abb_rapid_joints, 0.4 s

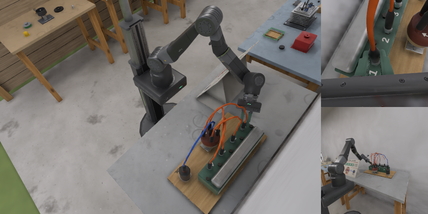R joints -19 51 85 -60 55 123, 670 12 1011, 33 -64 -70, -89 -45 0, 18. Torso joints 530. Base. Camera 873 -586 1976, -50 32 -80, 68 72 -14
MoveAbsJ [-19.3,51.0,84.9,-59.6,55.5,123.2], vmax, fine, tool0;
g_MoveTo 18.5;
Set_torso [529.8];
Set_base [0.0,0.0,0.0];

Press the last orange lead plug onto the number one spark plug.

MoveAbsJ [-18.9,52.2,85.0,-60.6,54.6,124.5], vmax, fine, tool0;
g_MoveTo 0.0;
Set_base [0.1,0.2,0.0];
